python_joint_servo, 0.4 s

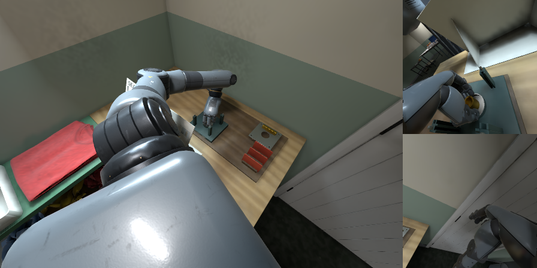R joints 105 45 -60 74 -105 92 -130, 603 1 560, 0 0 -100, 100 0 0, 96, tips 17 -13 122, 29 106 123, 6 107 125, -18 107 121. L joints 20 67 -33 72 99 -99 -137, 395 504 58, 0 2 -100, 70 71 1, 30, tips 17 -23 124, 26 -69 124, 6 -69 124, -13 -40 63. Torso joints 754. Base. Head 59 55. Camera 88 62 698, 29 49 -82, 86 -51 0
right.servo_j([1.829, 0.784, -1.050, 1.289, -1.827, 1.608, -2.269])
right.gripper.move(0.096)
right.move_thumb(0.017, -0.013, 0.122)
right.move_index(0.029, 0.106, 0.123)
right.move_middle(0.006, 0.107, 0.125)
right.move_ring(-0.018, 0.107, 0.121)
left.servo_j([0.342, 1.177, -0.574, 1.249, 1.723, -1.728, -2.383])
left.gripper.move(0.030)
left.move_thumb(0.017, -0.023, 0.124)
left.move_index(0.026, -0.069, 0.124)
left.move_middle(0.006, -0.069, 0.124)
left.move_ring(-0.013, -0.040, 0.063)
torso.move(0.754)
base.move(0.000, 0.000, 0.000)
head.move(1.030, 0.959)

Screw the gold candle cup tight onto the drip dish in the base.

right.servo_j([1.830, 0.785, -1.049, 1.289, -1.826, 1.610, -2.270])
left.servo_j([0.049, 1.297, -0.348, 1.358, 2.016, -1.322, -1.805])
left.gripper.move(0.029)
left.move_thumb(0.016, -0.024, 0.124)
left.move_index(0.025, -0.069, 0.124)
left.move_ring(-0.013, -0.040, 0.067)
head.move(1.030, 0.958)
